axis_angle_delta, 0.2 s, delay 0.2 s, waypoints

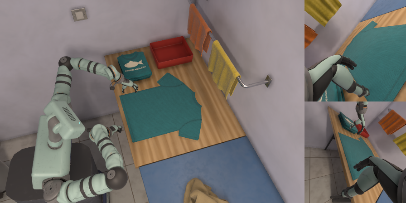R 372 105 917, 0 -1 -100, 71 71 0, 65, tips 13 0 105, 17 78 107, 4 78 106. L 479 411 908, 0 0 -100, -100 1 0, 66, tips 13 0 105, 18 -79 106, 4 -79 106. Base. Camera 505 -631 2265, 6 57 -82, 99 -12 0

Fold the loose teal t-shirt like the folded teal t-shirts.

right position: -1.6 2.4 -0.3; rotation: 0.05 0.00 1.00 8.0; gripper: 4.7; thumb: 0.1 2.1 0.0; index: 0.0 -0.6 0.1; middle: 0.0 -0.5 0.0
left position: 1.7 0.0 -0.2; rotation: 0.34 -0.36 0.87 0.6; gripper: 6.1; thumb: 0.0 -0.2 -0.1; index: 0.0 0.3 0.0; middle: 0.0 0.4 0.0
